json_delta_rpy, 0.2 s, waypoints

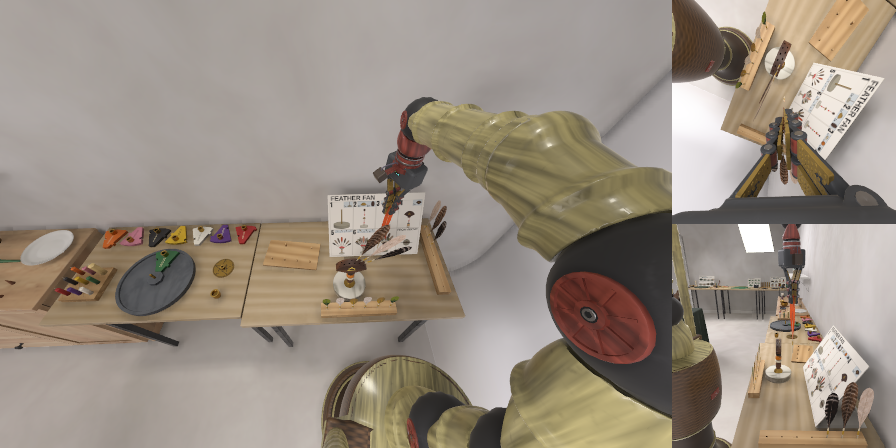R 526 120 436, 4 3 -100, 75 66 5, 0. Base. Camera 50 206 938, 61 11 -79, 17 -98 0

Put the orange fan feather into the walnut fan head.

{"arm": {"position": {"x": -21.7, "y": 45.2, "z": 22.3}, "rotation": {"roll": 0.8, "pitch": 0.8, "yaw": -10.0}}}
